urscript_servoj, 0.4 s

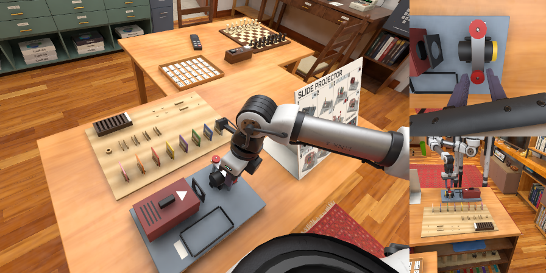R joints 96 98 -98 139 -90 79 -168, 523 -142 99, 0 1 -100, 51 -86 -1, 32. Torso joints 665. Base. Camera 289 61 578, 61 -27 -75, -31 -95 9
servoj([1.6671, 1.7121, -1.7035, 2.4276, -1.5736, 1.3716, -2.9279])
rq_move(180)
set_torso([0.665])
set_base([0.000, 0.000, 0.0000])

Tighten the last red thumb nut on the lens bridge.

servoj([1.6656, 1.7123, -1.7038, 2.4268, -1.5733, 1.3721, -2.9215])
rq_move(227)
